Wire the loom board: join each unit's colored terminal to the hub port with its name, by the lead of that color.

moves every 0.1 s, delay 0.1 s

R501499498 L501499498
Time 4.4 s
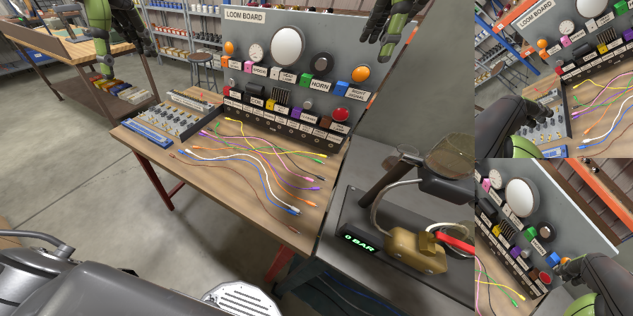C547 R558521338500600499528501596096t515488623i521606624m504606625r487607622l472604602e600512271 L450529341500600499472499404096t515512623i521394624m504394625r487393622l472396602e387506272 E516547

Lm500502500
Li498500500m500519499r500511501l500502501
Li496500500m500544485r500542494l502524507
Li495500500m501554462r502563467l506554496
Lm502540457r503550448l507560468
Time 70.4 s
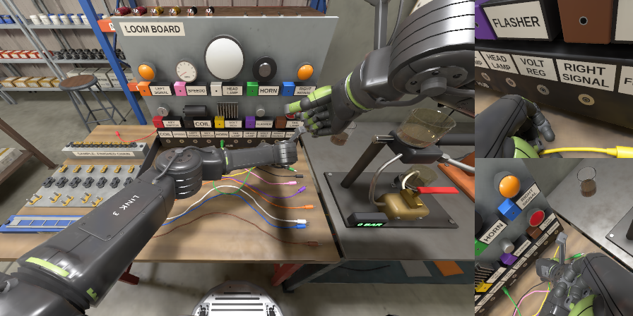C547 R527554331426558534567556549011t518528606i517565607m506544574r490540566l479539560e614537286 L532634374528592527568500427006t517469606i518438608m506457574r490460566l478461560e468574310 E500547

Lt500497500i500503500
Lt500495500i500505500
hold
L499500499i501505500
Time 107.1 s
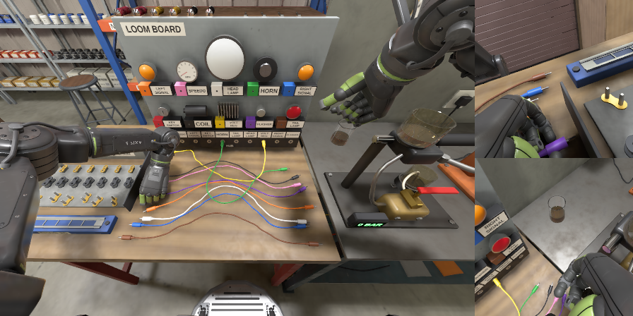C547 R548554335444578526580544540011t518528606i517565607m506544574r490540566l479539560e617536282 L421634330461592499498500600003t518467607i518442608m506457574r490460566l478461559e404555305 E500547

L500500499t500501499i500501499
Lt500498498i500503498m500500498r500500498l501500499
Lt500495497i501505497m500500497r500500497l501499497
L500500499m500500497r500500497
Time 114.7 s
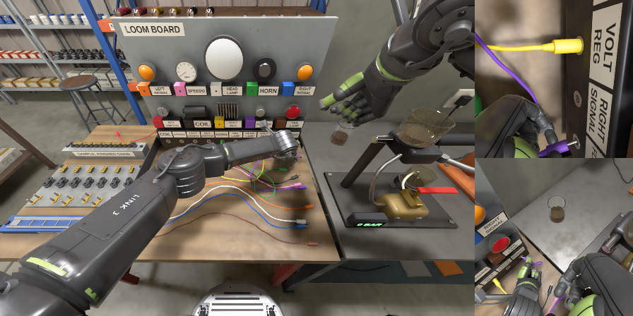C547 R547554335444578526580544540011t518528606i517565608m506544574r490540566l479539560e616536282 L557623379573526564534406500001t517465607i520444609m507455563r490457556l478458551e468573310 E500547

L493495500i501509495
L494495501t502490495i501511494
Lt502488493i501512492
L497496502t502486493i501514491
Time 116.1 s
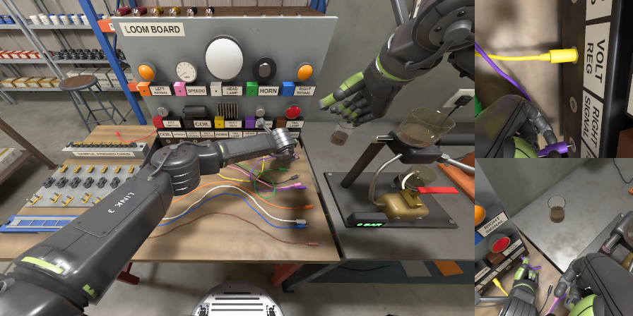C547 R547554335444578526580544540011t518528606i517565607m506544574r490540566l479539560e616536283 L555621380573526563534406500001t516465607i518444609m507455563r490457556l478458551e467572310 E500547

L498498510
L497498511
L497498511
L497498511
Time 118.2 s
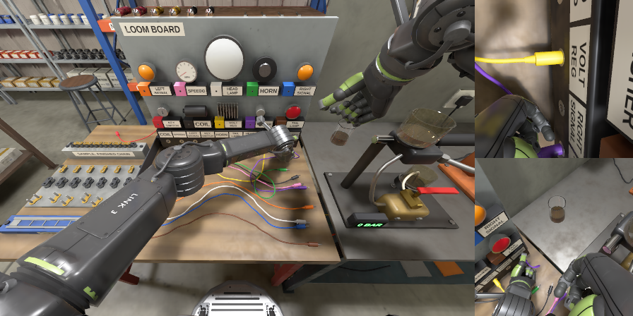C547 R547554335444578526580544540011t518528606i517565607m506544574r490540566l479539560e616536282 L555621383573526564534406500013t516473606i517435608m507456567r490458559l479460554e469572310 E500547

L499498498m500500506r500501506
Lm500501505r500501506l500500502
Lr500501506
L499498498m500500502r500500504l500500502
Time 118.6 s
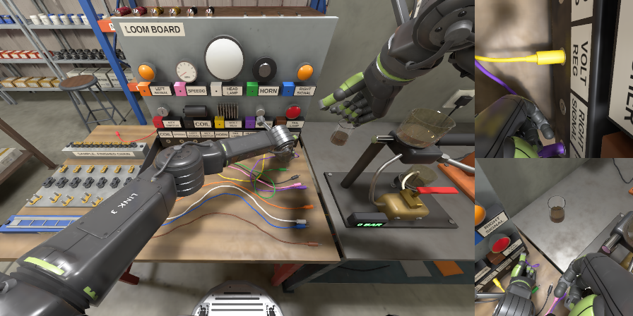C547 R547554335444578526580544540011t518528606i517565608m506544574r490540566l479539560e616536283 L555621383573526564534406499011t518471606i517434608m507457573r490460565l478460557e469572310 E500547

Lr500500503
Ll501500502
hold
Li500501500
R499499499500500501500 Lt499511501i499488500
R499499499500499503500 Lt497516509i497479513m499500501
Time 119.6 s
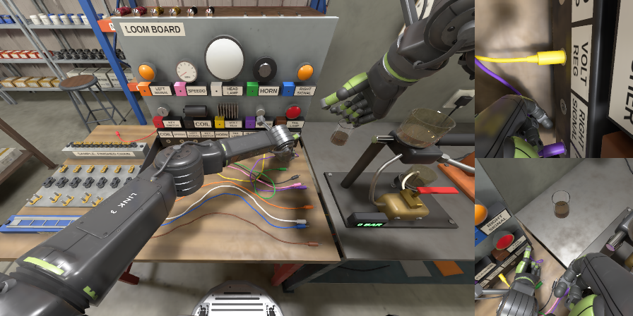C547 R547554336436573524574552542011t518528606i517565608m506544574r490540566l479539560e619539279 L555621383573526564534406500043t513493620i515412622m506456575r489460567l479460559e469572310 E500547

R500499499500499504500 L499498495
L497496488r501499499
L493491480
L490485473m500499500
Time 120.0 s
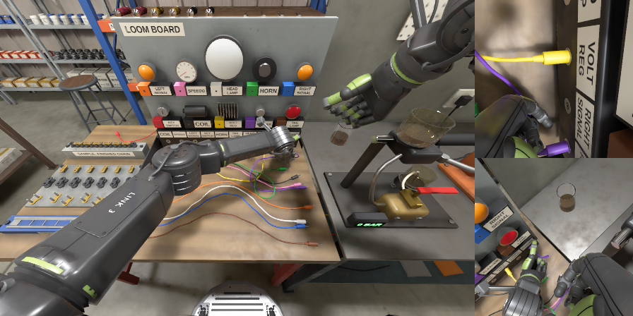C547 R547554335432569523571556543011t518528606i517565607m506544574r490540566l479539560e620540278 L554621379573526563534406499045t515494621i515412622m506457574r490459566l479460559e463571311 E500547

L489480470501501501500
L490477472502504503500r500501500
L491478477504508506500
L493482482507511510500e490492503
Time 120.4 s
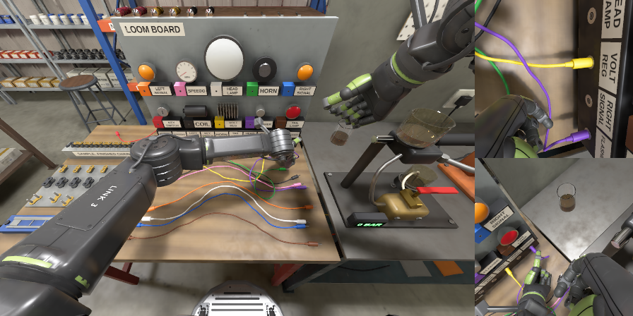C547 R547554335432569523571555543011t518528606i517565607m506544574r490540566l479539560e620540278 L550612368574527561537407496045t515494621i515412622m506456574r490460566l479460559e454566315 E500547

R499499499 L495485486508512511500e492497501
L496485487508513511500
L495485487508513512500
L495486486508512512500t499500500
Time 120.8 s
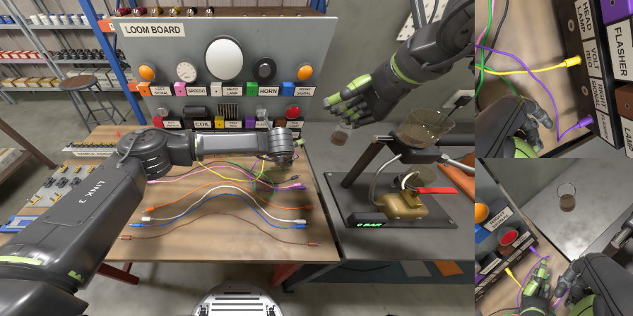C547 R547554335432569523571556543011t518528606i517565607m506544574r490540566l479539560e620540278 L548607361580534550549416478045t515494621i515412622m506456574r490460566l479460559e450563315 E500547

L496486485508513511500
L496486485507513511500
L497487486507512511500
L497488485508512512500
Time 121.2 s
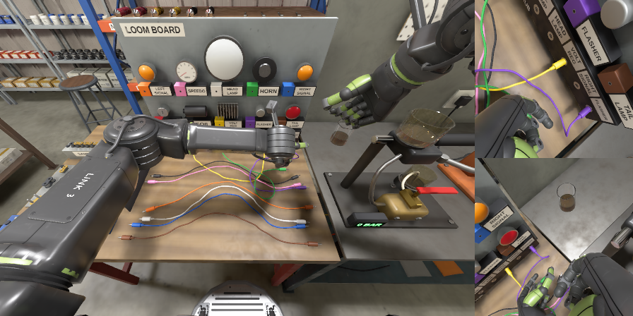C547 R547554335432569523571555543011t518528606i517565607m506544574r490540566l479539560e620540278 L547601355582542539557429459045t514494621i515412622m506456574r490460566l479460559e449555316 E500547

L497489484508513512500
L497489484508513511500
L498490484508513511500
L498491483508513511500
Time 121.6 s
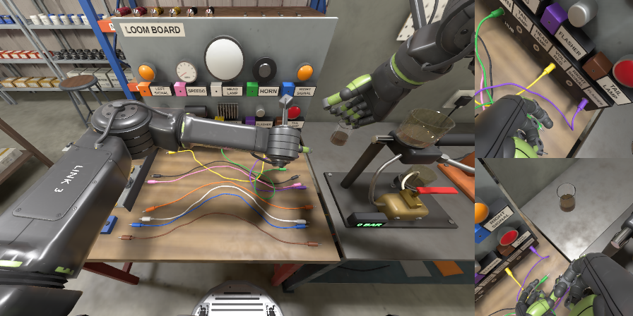C547 R547554335432569523571555543011t518528606i517565608m506544574r490540566l479539560e620540278 L546598348580553529558445440045t514494621i515412622m506456574r490460566l479460559e448548316 E500547

L498492483507513511500
L498493483508513512500
L499495483508512512500
L500496482508513511500
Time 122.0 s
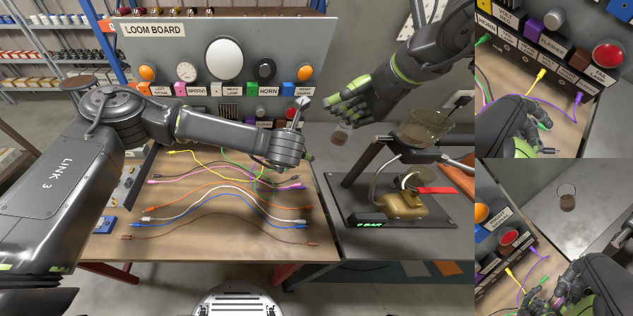C547 R547554335432569523571555543011t518528606i517565607m506544574r490540566l479539560e620540278 L545595341575563521553463424045t514494621i515412622m506456574r490460566l479460559e449541315 E500547

L499498482507513511500
L498499482508513511500e503496499
L499500483508512511500e503508501
L499501483507512511500e503515502
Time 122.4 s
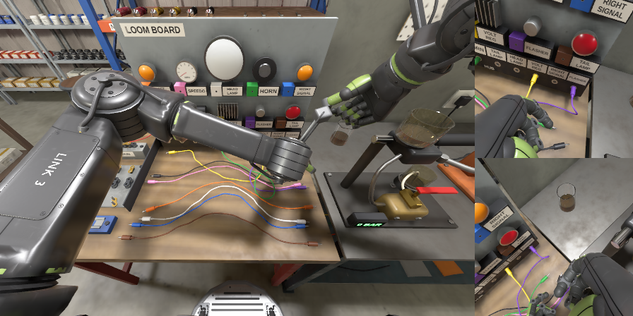C547 R547554335432569523571555543011t518528606i517565607m506544574r490540566l479539560e620540278 L545595334567573515541481411045t514494621i515412622m506456574r490460566l479460559e450539315 E500547

L500503482508513512500e504517502
L500504482508513511500e504519502
L500505482508513511500e504522502
L499506483508512511500e505521501
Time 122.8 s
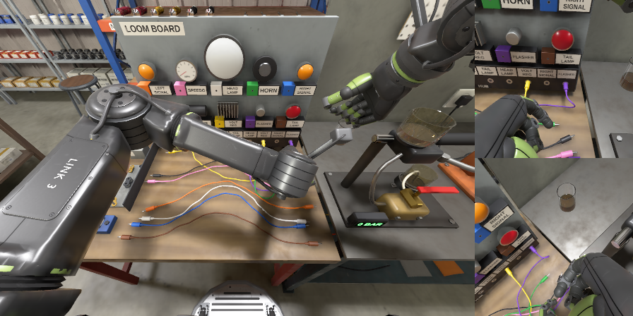C547 R547554335432569523571555543011t518528606i517565607m506544574r490540566l479539560e620540278 L544597326556582512526497403045t514494621i515412622m506456574r490460566l479460559e452547316 E500547

L499509484508512511500e505522501
L499509484508513511500e504521500
L500510484508513511500e506519499
L499513485507512512500e508519498
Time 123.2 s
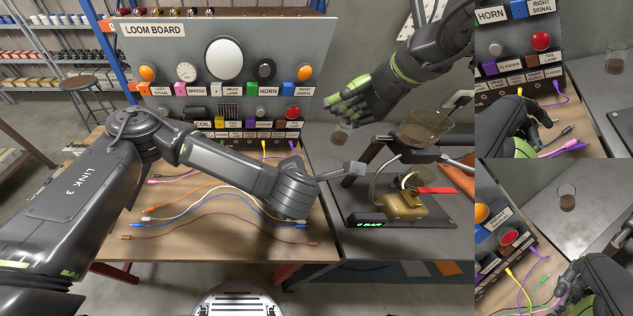C547 R547554336432569523571555543011t518528606i517565607m506544574r490540566l479539560e620540278 L544601320543589513506512401045t514494621i515412622m506456574r490460566l479460559e454555316 E500547

L500518483506509509500e508525497
L499530478503505504500e506545493
L498536479e503555489
L498534484e500553486
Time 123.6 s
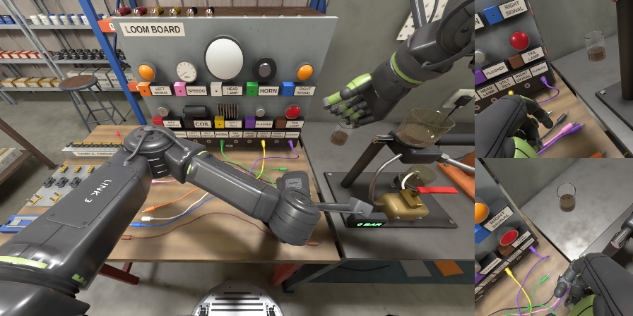C547 R547554336432569523571555543011t518528606i517565607m506544574r490540566l479539560e620540278 L544612312535592515493518402045t514494621i515412622m506456574r490460566l479460559e456573313 E500547

L498528491e499537488
L499521495e500516494
L499512498e501502499
L499505499e502498500
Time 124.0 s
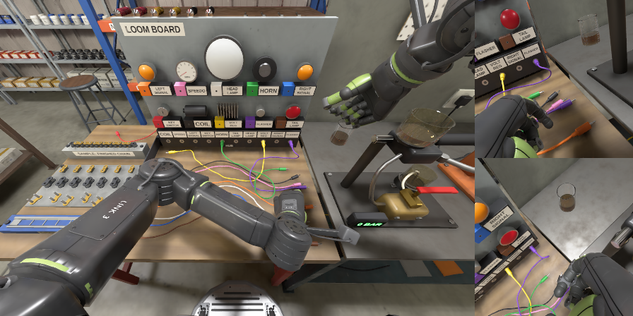C547 R547554336432569523571555543011t518528606i517565607m506544574r490540566l479539560e620540278 L544624308536592515493518402045t514494621i515412622m506456574r490460566l479460559e456582310 E500547

hold
hold
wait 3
L499499500
hold
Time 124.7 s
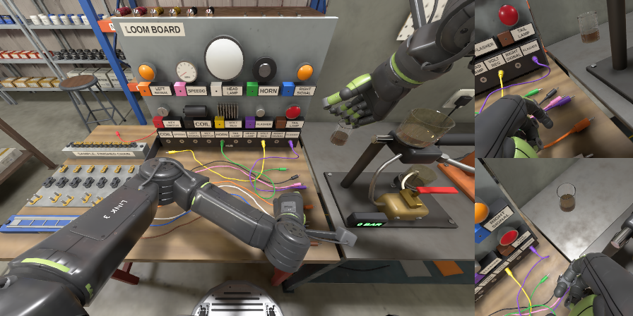C547 R547554336432569523571555543011t518528606i517565607m506544574r490540566l479539560e620540278 L544624309536592515493518402045t514494621i515412622m506456574r490460566l479460559e456582310 E500547

hold
hold
L503500506
L506500512e500501500
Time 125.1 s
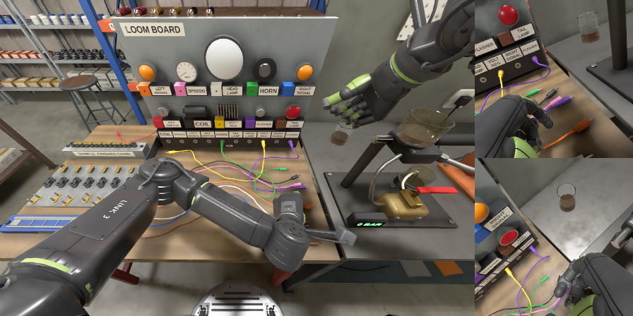C547 R547554336432569523571555543011t518528606i517565608m506544574r490540566l479539560e620540278 L544624310536592515493518402045t514494621i515412622m506456574r490460566l479460559e456582310 E500547

L507500515500501500500e499503499
L505501513
L502503508500501500500
L500504502
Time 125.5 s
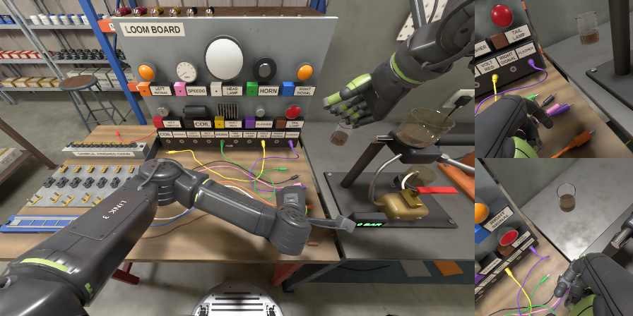C547 R547554336432569523571555543011t518528606i517565608m506544574r490540566l479539560e620540278 L547625315535592514492518402045t514494621i515412622m506456574r490460566l479460559e455582310 E500547

L499505499
L499505499e502497501
L499505499e503496501
L499506498e502497501
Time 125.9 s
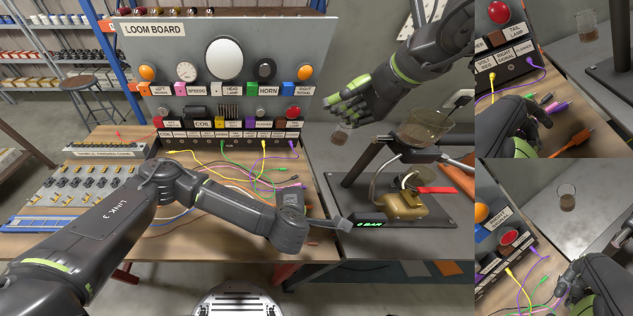C547 R547554336432569523571555543011t518528606i517565608m506544574r490540566l479539560e620540278 L547627315536592514491518402045t515494621i515412622m506456574r490460566l479460559e455581310 E500547

L499505494e504499500
L498504490e505500499
L499503488t498501500e506502498
L499500486t498500500e507499499
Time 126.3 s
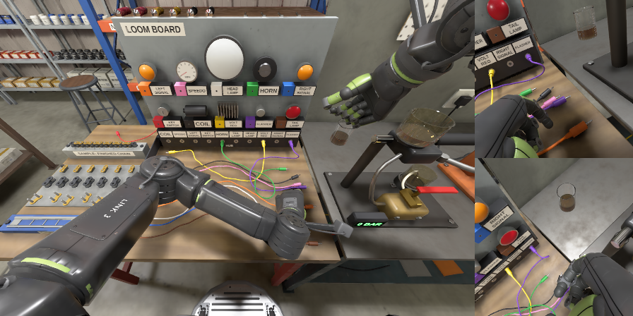C547 R547554336432569523571556543011t518528606i517565607m506544574r490540566l479539560e620540278 L547629312536592514492518402045t514494621i515412622m506456574r490460566l479460559e457581310 E500547

L498500485
L497499486
Lt498503499
L499500496
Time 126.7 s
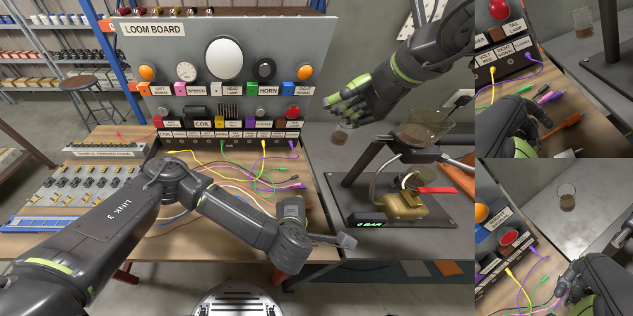C547 R547554336432569523571555543011t518528606i517565607m506544574r490540566l479539560e620540278 L546629307536592514491518402044t513493621i515412622m506456574r490460566l479460559e458581310 E500547

hold
Lt500501499
Lt500500499
L499498499t501496497i500507490
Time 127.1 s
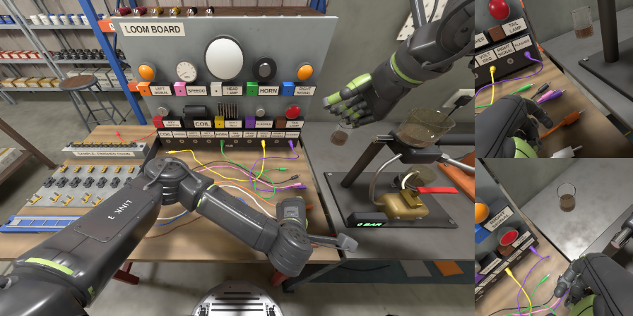C547 R547554336432569523571555543011t518528606i517565607m506544574r490540566l479539560e620540278 L546629307536592514491518402044t513493620i515412622m506456574r490460566l479460559e458581310 E500547

L500495500t503488489i501512486
L500493501t503488487i501511488
L499492502t502491491i501509495
L498494502t501493496i501506499
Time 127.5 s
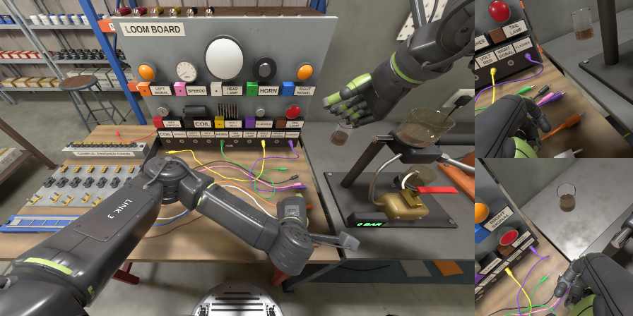C547 R547554336432569523571555543011t518528606i517565607m506544574r490540566l479539560e620540278 L546627308536592514491518402025t516481607i516426608m506456574r490460566l479460559e458580310 E500547

L498498501498500499500t501491499i501505500e496502500
L497500500496500499500i501505500e493506499
L496501500495500499500t500499500i500501500e493503500
L496502500495500499500t500500499i501507498m500500498r500499498l500500499e493502500
